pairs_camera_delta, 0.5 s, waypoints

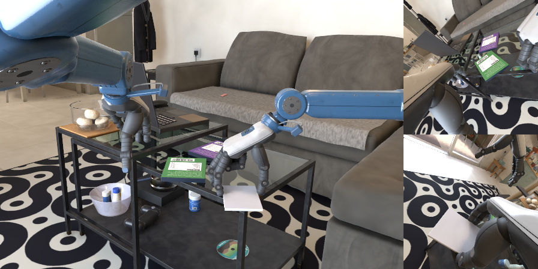R 109 153 1023, -2 95 30, -100 -2 -1, 94, tips 21 7 177, 33 123 178, 9 123 177, -14 58 89, -31 57 80. L -175 54 960, -3 95 32, -4 31 -95, 136, tips 22 40 161, 30 -172 161, 6 -172 162, -18 -173 156, -40 -168 129. Camera 934, 2 -95 -30

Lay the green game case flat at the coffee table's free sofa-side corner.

R: position x=+0 y=+3 z=+0 rotation rx=-0.1 ry=-0.1 rz=-0.2 grip=-15 thumb thumb_x=+0 thumb_y=+4 thumb_z=+0 index index_x=+0 index_y=-1 index_z=+0 middle middle_x=+0 middle_y=-1 middle_z=+0 ring ring_x=+0 ring_y=+0 ring_z=+0 little little_x=+0 little_y=+0 little_z=+0 | L: position x=-56 y=+4 z=-86 rotation rx=-0.8 ry=+0.2 rz=-0.6 thumb thumb_x=+0 thumb_y=+0 thumb_z=+0 index index_x=+0 index_y=+1 index_z=+0 middle middle_x=+0 middle_y=-1 middle_z=+0 ring ring_x=+0 ring_y=+0 ring_z=+0 little little_x=+0 little_y=-1 little_z=+0
